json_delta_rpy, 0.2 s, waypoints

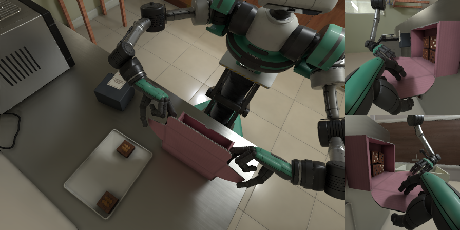R 631 -138 1071, 63 42 -65, -49 87 9, 50, tips 15 14 124, 24 79 126, 6 80 125, -10 40 66, -21 39 59. L 627 128 1073, 64 -42 -64, 48 87 -9, 50, tips 15 -14 124, 24 -79 125, 6 -79 125, -10 -40 66, -22 -39 60. Base. Camera 851 20 1586, -46 -22 -86, -56 83 8

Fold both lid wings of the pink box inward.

{"right": {"position": {"x": -3.6, "y": 3.1, "z": 0.5}, "rotation": {"roll": 0.3, "pitch": -0.4, "yaw": -9.1}, "grip": 0.52, "thumb": {"thumb_x": -0.1, "thumb_y": 0.2, "thumb_z": 0.0}, "index": {"index_x": 0.0, "index_y": 0.2, "index_z": 0.0}, "middle": {"middle_x": -0.1, "middle_y": -0.9, "middle_z": 0.5}, "ring": {"ring_x": -0.1, "ring_y": 0.7, "ring_z": -0.7}, "little": {"little_x": 0.3, "little_y": -0.1, "little_z": -0.4}}, "left": {"position": {"x": -4.0, "y": -3.0, "z": 0.4}, "rotation": {"roll": 0.1, "pitch": 0.0, "yaw": 9.1}, "thumb": {"thumb_x": 0.1, "thumb_y": -0.5, "thumb_z": 0.0}, "index": {"index_x": 0.0, "index_y": 0.4, "index_z": 0.0}, "middle": {"middle_x": 0.0, "middle_y": 0.2, "middle_z": 0.0}, "ring": {"ring_x": 0.0, "ring_y": -0.2, "ring_z": -0.4}, "little": {"little_x": 0.2, "little_y": 0.0, "little_z": 0.1}}, "base": {"forward": -0.1, "left": 0.0, "turn_left": 0.0}}
